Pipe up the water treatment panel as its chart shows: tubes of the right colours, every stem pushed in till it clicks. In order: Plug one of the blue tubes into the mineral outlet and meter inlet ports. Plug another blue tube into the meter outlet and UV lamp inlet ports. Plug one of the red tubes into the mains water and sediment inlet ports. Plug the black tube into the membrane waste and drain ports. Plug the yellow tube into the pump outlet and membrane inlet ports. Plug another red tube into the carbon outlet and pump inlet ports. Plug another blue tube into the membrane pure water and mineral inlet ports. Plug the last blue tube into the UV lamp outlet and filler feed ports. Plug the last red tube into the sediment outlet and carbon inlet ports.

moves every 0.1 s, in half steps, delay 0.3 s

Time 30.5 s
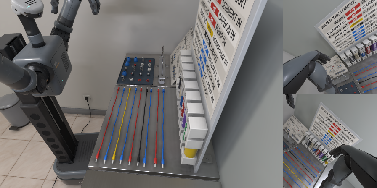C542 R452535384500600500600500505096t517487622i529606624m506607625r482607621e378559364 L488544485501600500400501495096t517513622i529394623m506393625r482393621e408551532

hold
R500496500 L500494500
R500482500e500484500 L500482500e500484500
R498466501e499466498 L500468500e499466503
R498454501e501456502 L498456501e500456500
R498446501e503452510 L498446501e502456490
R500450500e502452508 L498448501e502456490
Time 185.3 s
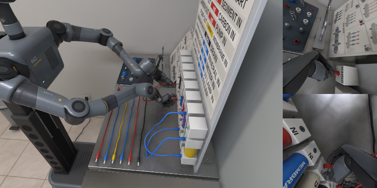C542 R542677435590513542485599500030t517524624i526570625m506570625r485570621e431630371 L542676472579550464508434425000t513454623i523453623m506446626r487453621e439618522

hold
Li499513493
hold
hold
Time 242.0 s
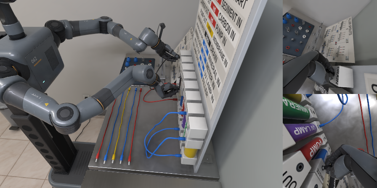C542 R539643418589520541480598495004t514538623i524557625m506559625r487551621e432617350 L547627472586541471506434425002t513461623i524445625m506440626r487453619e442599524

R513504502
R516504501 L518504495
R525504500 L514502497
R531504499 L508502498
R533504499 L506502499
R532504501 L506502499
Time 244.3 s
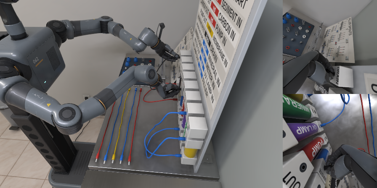C542 R541643417589521541480598495003t513538623i524556625m506559626r487551621e432617350 L547627472586541471505434425002t513461623i524445625m506440626r487453619e441599526

R497502504t506511495i500495497m500498497r499508501 L496498500t505490495i500504497m500503497r499491501
R499502503t504493500i501509500m500508500r499513501 L498498501t504508500i501490499m500493499r498480502
R501502502t503487501i501512500m500508500r499516500 Lt503515501i501490499m500492499r499484501
R499500498t504485501i501513500m500510499r499511499 Lt502517502i501486501m500492499
R497498495t502490501i501507500m500505499r499507499 L496498505t500510501i501491501r499493500
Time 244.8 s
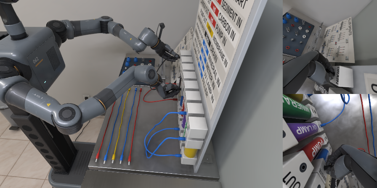C542 R541643417589521541480598495004t513537623i524557625m506559625r487553621e432617350 L547627472586541470505434425003t514461622i524444625m506439626r487451620e441599525

R485496488t500497500i500502500 L484492508t500503500i500496501m500498500
R470494477501500497500r500501500 L473484514
R460492462499498494500 L464470526501500502500i500501500m500501500
R457492452497498490500 L461460534
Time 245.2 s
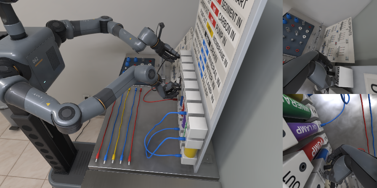C542 R541643417589521542480598495030t517523623i526570624m506569624r485569621e432617350 L546627472586541470505434425030t517477624i526430625m506430624r486434621e441599526

R459494456500498491500 L462464531501502502500
R461498468501498493500e461516459 L464474526502502504500
R445502486499500494500 L451486519
R424506501499500494500 L430494512
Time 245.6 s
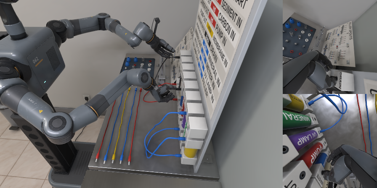C542 R534642411589519542482598494030t517523623i526570624m506570624r485570621e426618339 L541622477586541470506434425030t517477623i526430625m506430625r485430621e436596533

R405504509 L406496510501500502500
R393498511 L395498510499498503500
R388498511 L392504509497496504500
R390500510501502502500e451516471 L399510505494492505500
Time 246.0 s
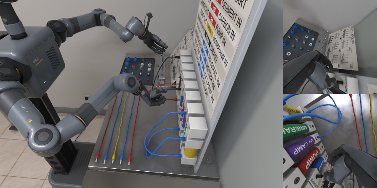C542 R521642406589513543488599493030t517523623i526570624m506570624r485570621e416622330 L528617482585543470506435424030t517477623i526430625m506430624r485430621e428591541

R404500507506510511500e464516483 L415530497485478515500
R420498503509518522500e484510495 L430546491474464525500
R438498498513528534500 L440558488468456530500
R452500494517536545500 L443560489468454530500
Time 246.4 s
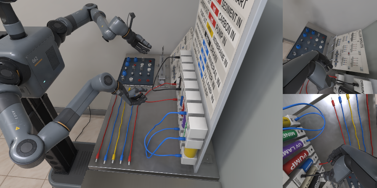C542 R496642408590513542489599493030t517523623i526570624m506570624r485570621e405625322 L505618484585544472510434426030t517477623i526430625m506430624r485430621e416586549

R457498495516538548500 L444558488468456530500
R460496496516534544500 L450552490469460527500
R473496496512524532500 L465536493478472518500
R487498498505514518500 L480518497489484510500
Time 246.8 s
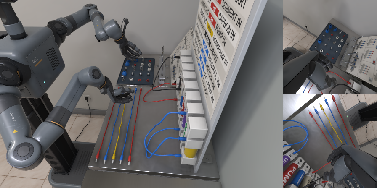C542 R481643407591531526466594508030t517523623i526570624m506570624r485570621e404626323 L490630482582556486543425449030t517477623i526430625m506430624r485430621e416587549

R496500500502506508500 L492508497
Le500492500
hold
hold
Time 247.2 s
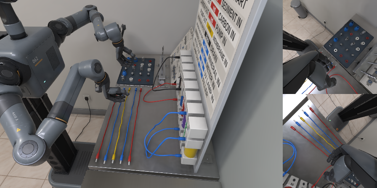C542 R475643406585550513448582523030t517523623i526570624m506570624r485570621e408627325 L482638481575565493562426473030t517477623i526430625m506430624r485430621e415589550

hold
hold
hold
R497498499
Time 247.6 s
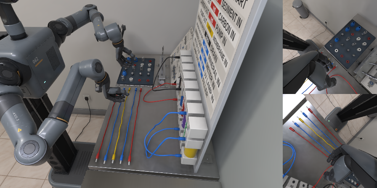C542 R475643406585551513447581524030t517523623i526570624m506570624r485570621e408627326 L482639481575566493562426473030t517477623i526430625m506430624r485430621e415588549

hold
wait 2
Li500498501
Lt500508502i501490502m500507496r500505498
Lt500521502i502477502m500521479r502521485
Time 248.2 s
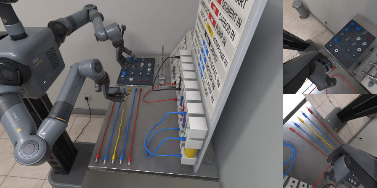C542 R474643406585552513447581524030t517523623i526570624m506570624r485570621e408627326 L482638481575566493562426473030t517477623i526430625m506430624r485430621e415588549

Lt500530499i503472499m500522464r502527468
Lt500527497i502477497m500515460r501522455
Lr500507466
Lm500501489r500502483
Lm500500496r500501494
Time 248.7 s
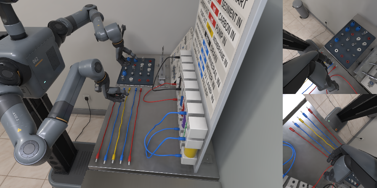C542 R474643406585552513447581524030t517523623i526570624m506570624r485570621e408627325 L482638481575566493562426473051t517496625i528407627m506451602r487452604e415588549

Lr500500496
hold
L500500500498498501500t500490502i500503501
L499500498t500485501i499509500
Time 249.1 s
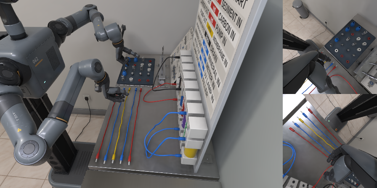C542 R474643406585552513447581524030t517523623i526570624m506570624r485570621e408627325 L482638481575566493562426473069t517512622i529397625m506456577r487460570e415588549

L500502496497492499500t500484497i499511500
L499504489491478500500t500488492i499509498
R499502498501502502500 L497508481484466499500t500488486i499510491
R497502495 L495510473479454499500t500489488i499513485
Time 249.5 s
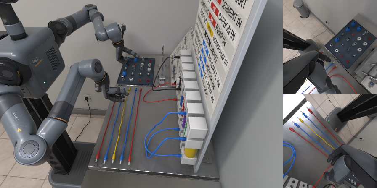C542 R474643406585552513447581524030t517523623i526570624m506570624r485570621e408627325 L482639481575566493563426474058t517504624i528402626m506456575r487460567e415588549

R494504492502502504500 L494512471477444499500t500490492i499511486
R492504489504504507500 L495512469475442500500t500490497i499510493
R491506487505508509500 L495512469473442500500t500489499i499510498
R487508484504510512500 L496512471472440499500t500496500i499510500
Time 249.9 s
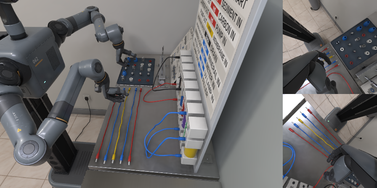C542 R474643405584552512446581524030t517523623i526570624m506570624r485570621e407627325 L481640478575566505566425499032t517486611i527419616m506456575r487460567e418591548

R484512481505510513500 L496514471474440498500i499505500
R482512478505512513500 L496514471475442500500i500503500
R482514473506514515500 L496512471473442500500t501500500
R481514472507514517500 L496512471472442499500t500497500
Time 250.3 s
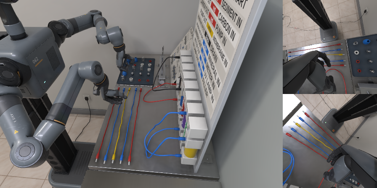C542 R472645402581557510443576530030t517523623i526570624m506570624r485570621e405628324 L480643472568569524556429543014t517475608i526432609m506456575r487460567e422596545

R481514472507514519500 L496512471474442498500t500500499i500502499
R479516473507514519500 L496514471474442498500t500496498i499505498m500500498r500500498
R478516471505514518500 L497520468474442498500t500498500i500500501m500501500r500501500
R480516470505514518500 L494530463475442500500t501497500i500502500m500500499r500500499
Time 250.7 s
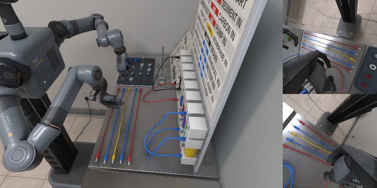C542 R468647397576565505438569538030t517523623i526570624m506570624r485570621e400629321 L479646466556574536533440572013t517475608i526435609m506456575r487460567e424601544

R481516472507514517500 L490538455473440500500t500500501i500498501m500500501r500500501
R481516472507514519500 L490544451472440499500i500498500
R481514472507514519500 L490546451474442498500
R481514472507514517500e472506494 L488546452474442498500
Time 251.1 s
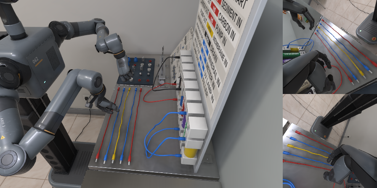C542 R462652390566576501434557549030t517523623i526570624m506570624r485570621e395629318 L477651458536583542491458590009t517472607i525437609m506456575r487460566e425608541

R482514473506512515500 L488548452474442498500
R484514477506512515500 L489548454474442498500
R484512479505510513500 L488548452474442498500
R488510481503508510500 L488548452474442498500
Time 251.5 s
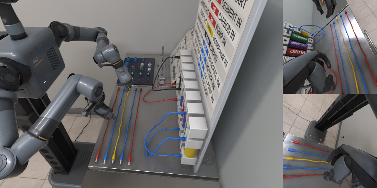C542 R458655384555584499433545559030t517523623i526570624m506570624r485570621e388630316 L475661447518592536450477584010t517472608i526435609m506456575r487460567e426621535

R491508487502508508500 L487548453474442498500
R493506490502506508500 L488548455475442500500
R495504494 L487544457475444500500
R497502495501502502500 L488538464478452498500
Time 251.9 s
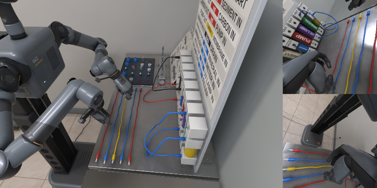C542 R454658380547588498433537565030t517523623i526570624m506570624r485570621e384630315 L472670438506597524421490561010t517472608i526435609m506456575r487460567e423636526

L492530472486464498500
L496516484491480500500
L497506495
L500502500499498498500
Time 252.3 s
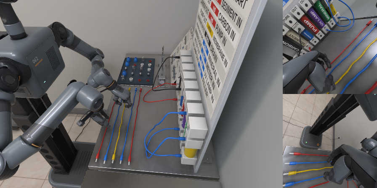C542 R453659377543590498435533568030t517523623i526570624m506570624r485570621e382630315 L469681427500600504402499519010t517472608i526435609m506456575r487460567e417649515

L500502500
hold
hold
hold
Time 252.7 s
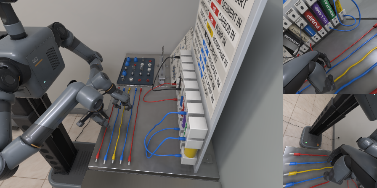C542 R453659377543590498435533568030t517523623i526570624m506570624r485570621e382630315 L469684424500600500400500509010t517472608i526435609m506456575r487460567e415652512

hold
L499504498500498500500
L498510492500496500500e505500493
L494526480500490500500
L491540471500484500500
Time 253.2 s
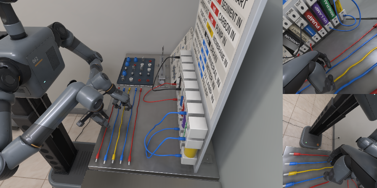C542 R453659377543590498435533568030t517523623i526570624m506570624r485570621e382630315 L468684424500600500400500509010t517472608i526435609m506456575r487460567e415652512

L492542475500486500500
L495536487500492500500
L498530496
L498524501
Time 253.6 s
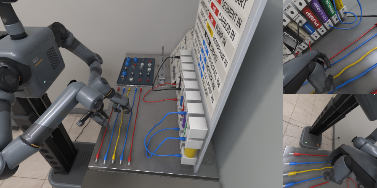C542 R453659377543590498435533568030t517523623i526570624m506570624r485570621e382630315 L467689420500600500400500502010t517472608i526435609m506456575r487460567e415654507

L501516502
L500508500
hold
hold
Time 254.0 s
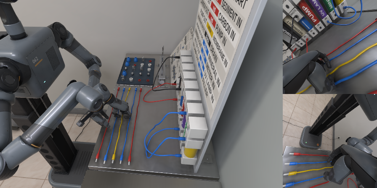C542 R453659377543590498435533568030t517523623i526570624m506570624r485570621e382630315 L467696418500600500400500499010t517472608i526435609m506456575r487460567e413656505

hold
Lt500495500i499505500
hold
hold
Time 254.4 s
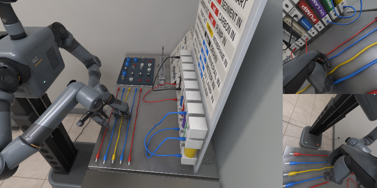C542 R452659377543590498435533568030t517523623i526570624m506570624r485570621e382630315 L467697418500600499400500499010t517472608i526435609m506456575r487460567e413656505

Li500505500
Li500505500
Lt501497500i500505500
Lt501496500i500505500
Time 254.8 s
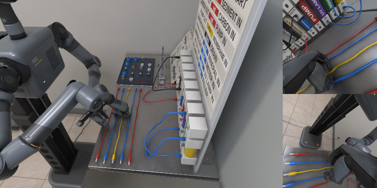C542 R452659377543590498435533568030t517523623i526570624m506570624r485570621e382630315 L466697418499600499400499499005t517470608i525440609m506456575r487460567e413656505

Lt501496500i500505500
Lt500495500i499505500
Lt500495500i499505499
Lt500499499i500501499
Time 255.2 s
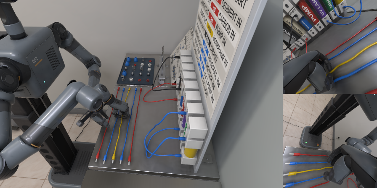C542 R452659377543590498435533568030t517523623i526570624m506570624r485570621e382630315 L466697418499600499400499499000t517467608i524447609m506456575r487460567e413656505

Lt501494497i500505496m500500498r500500499
Lt502489495i500509494m500500497r500500497
L503506501t502486494i499512492m500500497
Lm500500497r500500497
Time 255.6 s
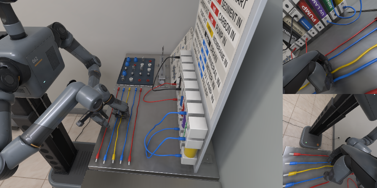C542 R452659377543590498435533568030t517523623i526570624m506570624r485570621e382630315 L466697418500600499400499499000t517466608i524450609m506456575r487460567e413656505

Lm500500497r500500497
Lm500500497r500500497
Lm500500497r500500497
L501500502m500500497r500500497
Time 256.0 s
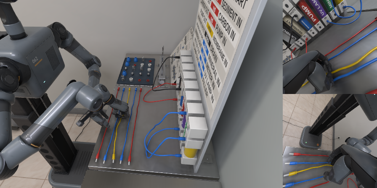C542 R452659377543590498435533568030t517523623i526570624m506570624r485570621e382630315 L466697418500600499400500499000t517465607i524451608m506456571r487460563e413656505

L501494502m500500497
L503478501501498497500t502486494m500500497r500499498
L503456501501498493500m500500497e513492500
R499504503 L500436500502496483500m500499498r500499499
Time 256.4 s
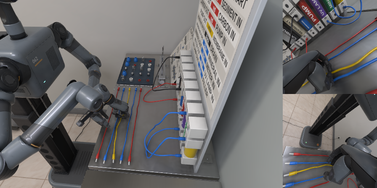C542 R452659377543590498435533568030t517523623i526570624m506570624r485570621e382630315 L466696418499600499400499499000t517465607i524451609m506456567r487460559e413656505

R499510507 L500424500502494474500i499512491r500499499
R498512510 L499418498504492469500r500499499
R498514510 L499416498505490466500r500499499e522490486
R498514510 L501416497504490464500
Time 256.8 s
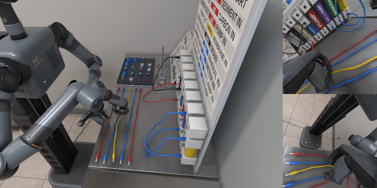C542 R453660378543590498435533568030t517523623i526570624m506570624r485570621e382630315 L467686419509600500400509496000t517464608i524451609m506455564r487459557e415655505

R500516509 L502416499504492464500
R500516509 L502420499503492467500
R499514512 L502430499503494471500e511496478
R499514512 L501440497504496478500e497508477
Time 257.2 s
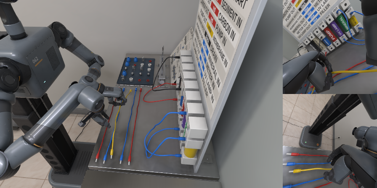C542 R452663380543590498435533568030t517523623i526570624m506570624r485570621e382631316 L468667418534594504407534489000t517464608i524451609m506455564r486457556e419653502

R498514510 L499450498503498485500e487512480
R498514510 L500460500502500490500e485514483
R500514509 L500466500500500491500e483514484
R499510507 L500476500501500493500e482514487
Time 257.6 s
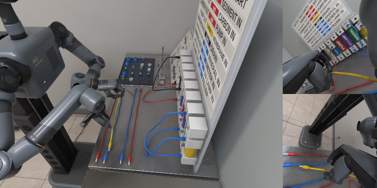C542 R452666382543590498435533568030t517523623i526570624m506570624r485570621e383633317 L469651418552585508416552487000t517464608i524451609m506455564r486457556e421652497

L499488498e484510490
R498502501 L500496500e488508495
hold
hold
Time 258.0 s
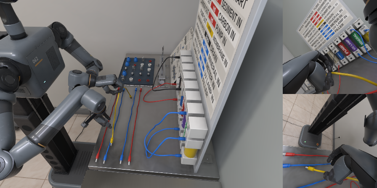C542 R452669384543590498435533568030t517523623i526570624m506570624r485570621e383634317 L469645418556582509419557487000t517464608i524451609m506455564r486457556e418655494

hold
hold
hold
R501506497497500504500
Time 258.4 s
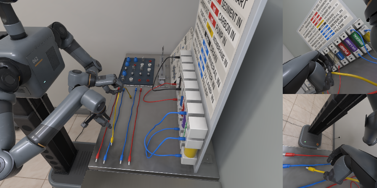C542 R452669384543590498435533568030t517523623i526570624m506570624r485570621e383634317 L469645419556582509419557487000t517464608i524451609m506455564r486457556e416656493

R503518494497502506500
R509540486492506511500
R510560479489506517500
R511560478488506515500
R512552485491504509500
